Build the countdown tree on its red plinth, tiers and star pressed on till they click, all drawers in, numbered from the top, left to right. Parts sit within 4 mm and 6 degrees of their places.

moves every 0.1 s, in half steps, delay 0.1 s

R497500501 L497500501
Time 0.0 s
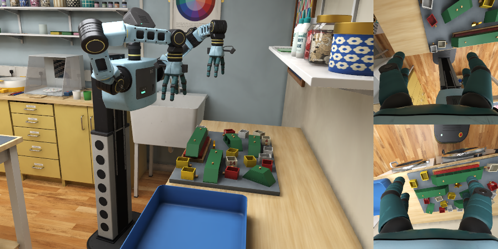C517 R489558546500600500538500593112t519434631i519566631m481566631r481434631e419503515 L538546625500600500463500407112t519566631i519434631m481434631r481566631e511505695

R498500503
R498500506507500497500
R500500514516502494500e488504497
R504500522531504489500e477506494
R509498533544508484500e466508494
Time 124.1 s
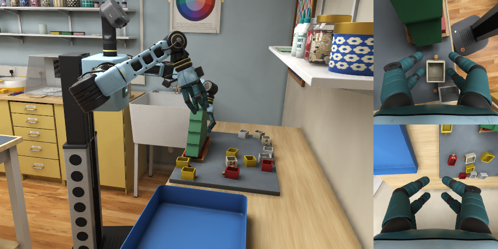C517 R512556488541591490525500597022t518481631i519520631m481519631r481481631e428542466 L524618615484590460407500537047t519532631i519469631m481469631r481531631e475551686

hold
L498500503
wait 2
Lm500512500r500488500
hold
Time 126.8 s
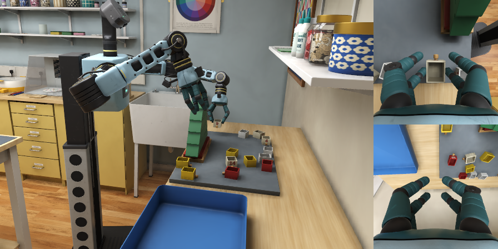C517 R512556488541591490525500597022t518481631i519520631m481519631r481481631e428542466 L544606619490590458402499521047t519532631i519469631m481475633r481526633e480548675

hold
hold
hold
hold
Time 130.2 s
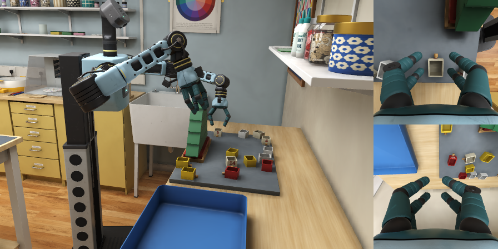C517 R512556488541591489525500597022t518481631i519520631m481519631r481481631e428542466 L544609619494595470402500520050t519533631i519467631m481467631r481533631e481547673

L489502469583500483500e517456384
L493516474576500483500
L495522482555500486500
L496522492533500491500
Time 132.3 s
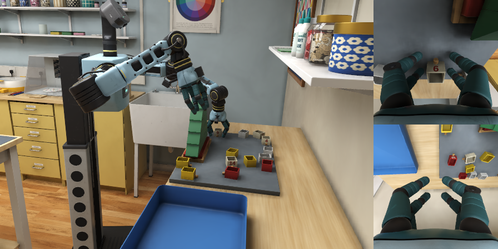C517 R512556488541591490525500597022t518481631i519520631m481519631r481481631e428542466 L543622614505597522402500522049t519533631i519468631m481467631r481532631e484546649

hold
hold
Lm500513500r500487500
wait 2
Lm500510499r500490499
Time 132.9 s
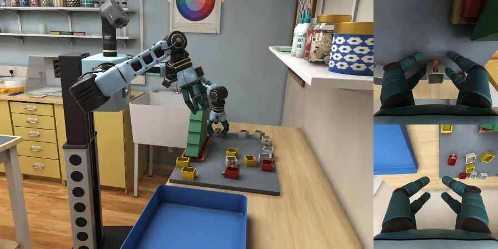C517 R512556488541591490525500597022t518481631i519520631m481519631r481481631e428542466 L543622614505597522402500522049t519533631i519468631m481474632r481526632e484546649

Lm500513498r500487498
hold
Lm500513497r500488497
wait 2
L498490503
L496478502
L495458504500502500500
L488440507500506500500
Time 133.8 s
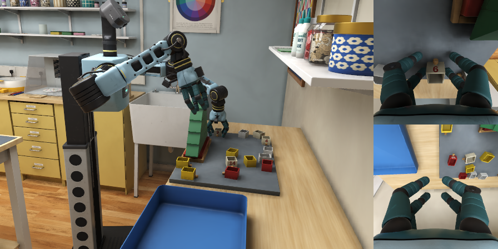C517 R512556488541591490525500597022t518481631i519520631m481519631r481481631e428542466 L543621614505597522402500522049t519533631i519468631m481474633r481526633e484546650

L472424517500518500500e497440548
L449418526500532500500e489426577
L416422533500552500500
L385432532502568501500
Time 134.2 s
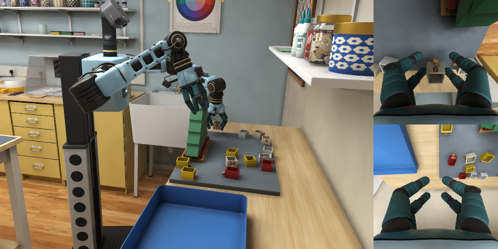C517 R512557488541591490525500597022t518481631i519520631m481519631r481481631e428543466 L540610616507597521404501530049t519533631i519468631m481474633r481526633e484537657

L361446518503582499500
L350458498506590499500
L348472468507592497500e473458544
L354482445508592496500e485464512
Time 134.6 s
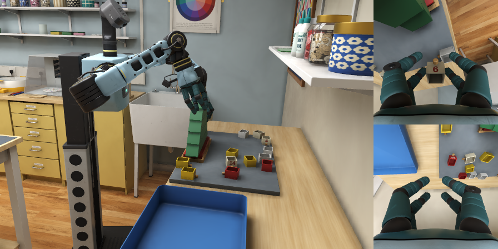C517 R512556488541591490525500597022t518481631i519520631m481519631r481481631e428542466 L521601618517597518424502565049t519533631i519468631m481474633r481526633e478527675

L366494420507592493500e499470476
L379500400507592490500
L397508381505590489500
L415512368503588488500
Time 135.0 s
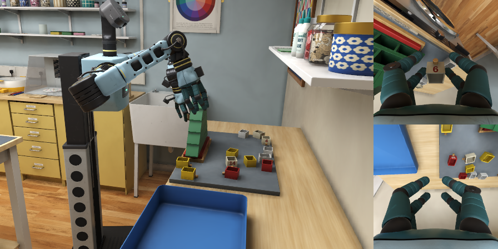C517 R512556488541591490525500597022t518481631i519520631m481519631r481481631e428542466 L500599607529595510466501594049t519533631i519468631m481474633r481526633e477521674

L431518362501584488500
L446518361499578487500e516510397
L464518377496568488500e510514413
L481514398494554491500e503510430
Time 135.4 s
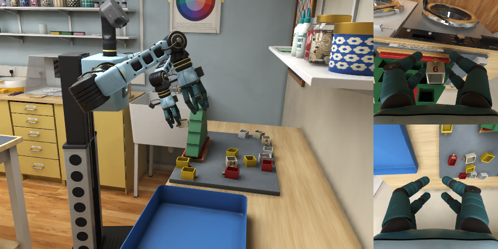C517 R512556488540591490525500597022t518481631i519520631m481519631r481481631e428542466 L489601585538593496512499599049t519533631i519468631m481474633r481526633e480522658

L495510432494536494500e503512459
L505504460
L507502483498510499500
L504500493
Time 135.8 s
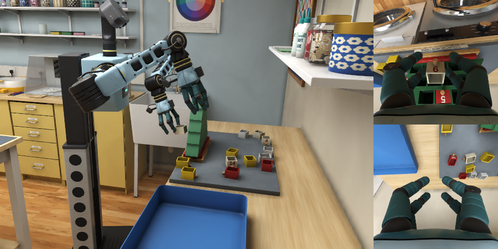C517 R512556488541591490525500597022t518481631i519520631m481519631r481481631e428542466 L487603572539591486535500594049t519533631i519468631m481474633r481526633e481523649

hold
L499498502498500499500
hold
hold
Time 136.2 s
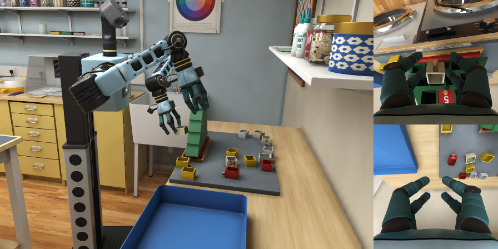C517 R512556488541591490525500597022t518481631i519520631m481519631r481481631e428542466 L488603571539591485537500593049t519533631i519468631m481474633r481526633e481524648

L499500502
hold
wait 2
L504500498
L511502495499502497500
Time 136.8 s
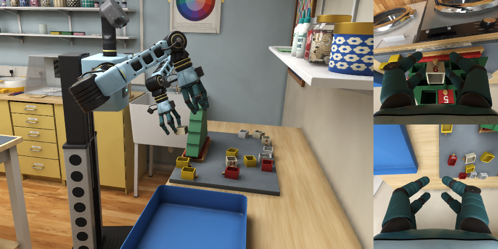C517 R512556488541591490525500597022t518481631i519520631m481519631r481481631e428542466 L488603571539591484537500593049t519533631i519468631m481474633r481526633e481524648

L516502494
L518502495
L517500497
L513498499
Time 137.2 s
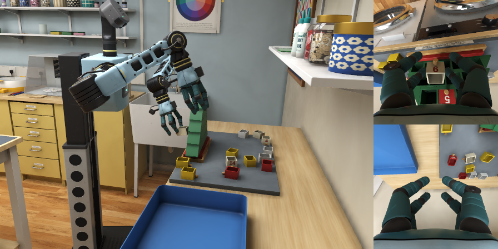C517 R512556488541591490525500597022t518481631i519520631m481519631r481481631e428542466 L490603569540590484538500593049t519533631i519468631m481474633r481526633e481524648

L509502504
L507504507500498500500
L507504504501496503500
L507498500503494507500
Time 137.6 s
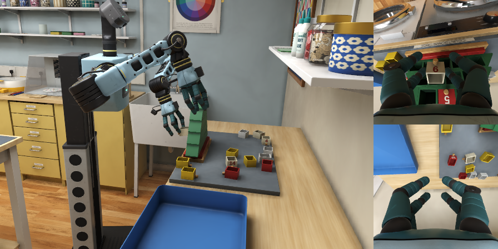C517 R512556488541591490525500597022t518481631i519520631m481519631r481481631e428542466 L492604569540590484538500593049t519533631i519468631m481474633r481526633e481525648

L510490492506488513500
L514484486508482520500
L518482483508480524500
L523484484506482523500
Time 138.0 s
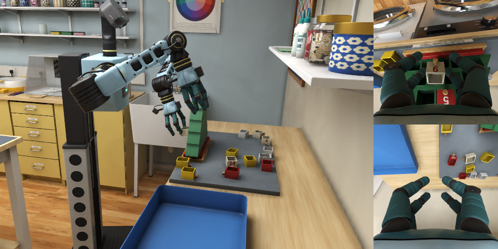C517 R512556488541591490525500597022t518481631i519520631m481519631r481481631e428542466 L494603569535593488532500595049t519533631i519468631m481474633r481525633e481526647

L526488486504484519500
L527490489503488514500
hold
L508496498
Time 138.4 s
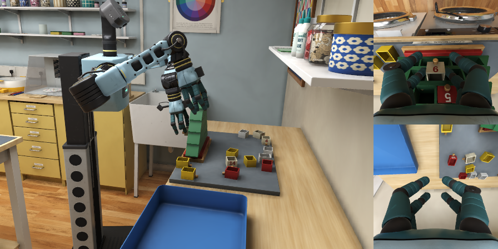C517 R512556488541591490525500597022t518481631i519520631m481519631r481481631e428542466 L498601566525597495523500597049t519533631i519468631m481474633r481525633e482528643

hold
L499498502500500500500
hold
hold
hold
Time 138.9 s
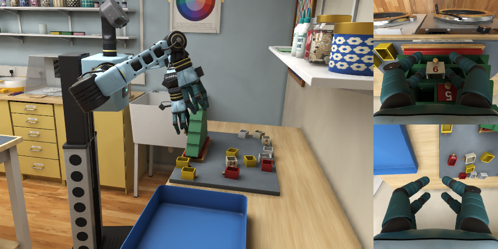C517 R512556488541591490525500597022t518481631i519520631m481519631r481481631e428542466 L499601565523597495522500598049t519533631i519468631m481474633r481525633e482529642

Lm500506499r500494499
Lm500499500r500499500
Lt500502500i500498500m500498500r500502500
Lt500504500i500496500m500496500r500504500
Lt500501500i500499500
Lt500499500
Lm500494499r500507499
Li500501500m500495499r500505499
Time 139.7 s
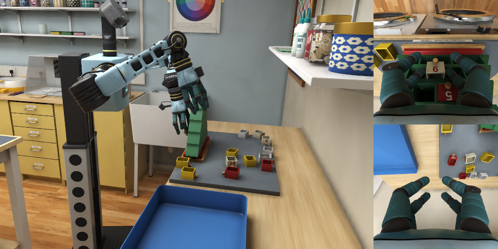C517 R512556488541591490525500597022t518481631i519520631m481519631r481481631e428542466 L499601565523597495522500598052t519534631i519466631m481470633r481529633e482529642

L493498503m500497499
L482498505r500500499
L469500511m500501499
L456504519498500499500e499490512
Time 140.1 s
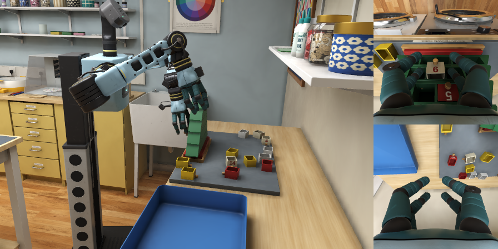C517 R512556488541591490525500597022t518481631i519520631m481519631r481481631e428542466 L499601566523597495522500598051t519533631i519466631m481466632r481534632e482529643

L457512532e500488522
L470522545498498496500
L489526548499498494500
L507524543499498494500
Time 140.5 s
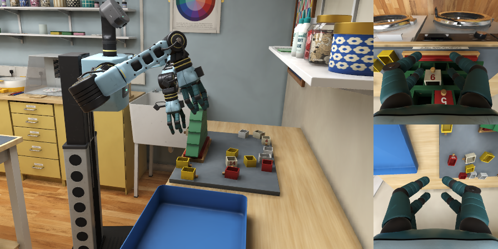C517 R512556488541591490525500597022t518481631i519520631m481519631r481481631e428542466 L493602569524597494522500598051t519533631i519466631m481467631r481533631e482527646

L518514527
L528506512
L531500501
L528498497
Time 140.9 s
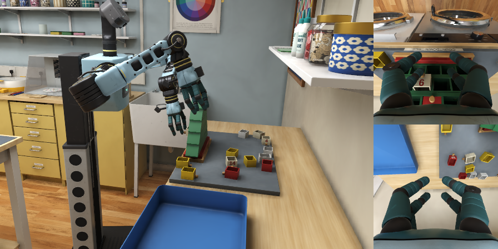C517 R512556488541591490525500597022t518481631i519520631m481519631r481481631e428542466 L495605574526596494521500598051t519533631i519466631m481467631r481533631e482528650

L521498497
L513498499
L507498500
hold
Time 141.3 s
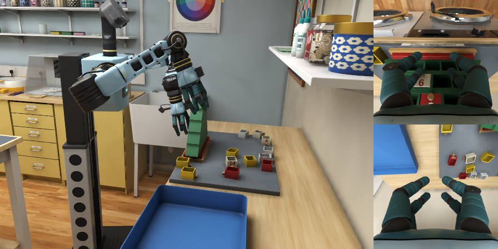C517 R512556488541591490525500597022t518481631i519520631m481519631r481481631e428542466 L499605574526596494521500598051t519533631i519466631m481467631r481533631e482529650

hold
hold
L488500504t500499500i500502500m500502500r500498500
L477500509498496499500m500501500r500499500
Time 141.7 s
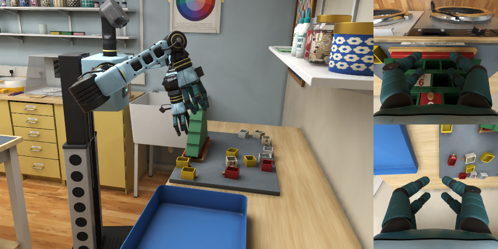C517 R512556488541591490525500597022t518481631i519520631m481519631r481481631e428542466 L500605574526596494521500598051t519533631i519466631m481467631r481533631e482529650

L466498523500486500500
L459496540500472500500
L459494564502448501500e495480526
L466492583501424503500e494480534
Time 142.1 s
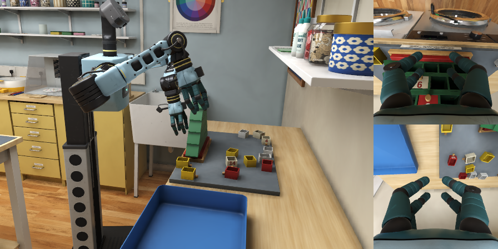C517 R512556488541591490525500597022t518481631i519520631m481519631r481481631e428542466 L496605576527596496515500599048t519532631i519468631m481468631r481532631e482528651

L481490600499404504500e492480548
L493490608499392504500e491484557
L506490610499386504500e490488558
L514490608499384504500e489494560
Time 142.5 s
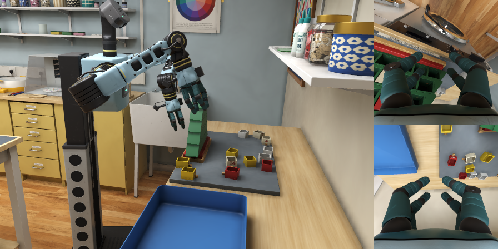C517 R512556488541591490525500597022t518481631i519520631m481519631r481481631e428542466 L492604590525597507469501595048t519532631i519468631m481468631r481532631e481524659

L526490602499384504500e488498557
L534492597499384504500e487502559
L543494591498384503500e487504552
L552496585499384502500
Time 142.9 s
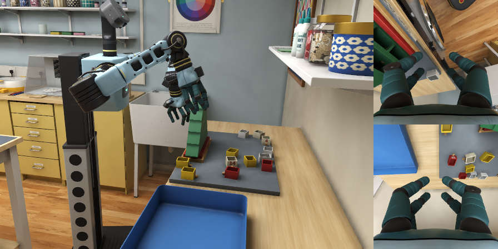C517 R512556488541591490525500597022t518481631i519520631m481519631r481481631e428542466 L495603607514597518419501558048t519532631i519468631m481468631r481532631e479523669

L558498575499384502500
L565502568500384500500
L572506558500384500500e501516510
L576510551501386498500
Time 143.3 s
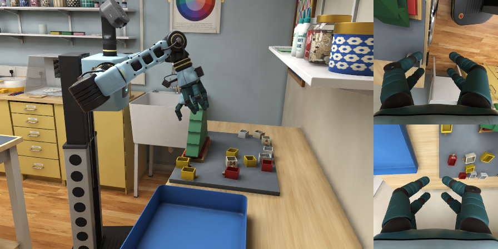C517 R512556488541591490525500597022t518481631i519520631m481519631r481481631e428542466 L504602620499598521400499497048t519532631i519468631m481468631r481532631e477525676

L581514544503386499500
L584516539503386499500
L586520536503388499500
L583524534501394498500e517536471
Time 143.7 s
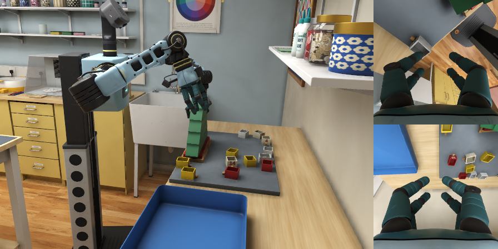C517 R512556488541591490525500597022t518481631i519520631m481519631r481481631e428542466 L517604627485597517422499437048t519532631i519468631m481468631r481532631e479529675

L570530528501412498500
L553534521501432498500
L533532512501458498500
L517528507499478497500
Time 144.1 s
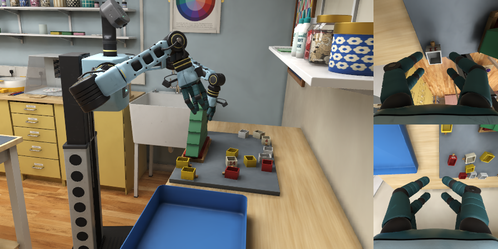C517 R512556488541591490525500597022t518481631i519520631m481519631r481481631e428542466 L529609631478597508465499406048t519532631i519468631m481468631r481532631e481535671

L505518503
L499510502499498497500
hold
L497500501
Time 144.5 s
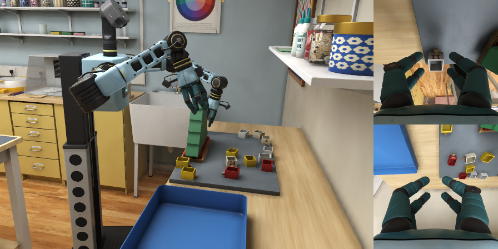C517 R512556488541591490525500597022t518481631i519520631m481519631r481481631e428542466 L531612632478597505474499403048t519532631i519468631m481468631r481532631e482538670

hold
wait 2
L496504502
L496510502
L496522502
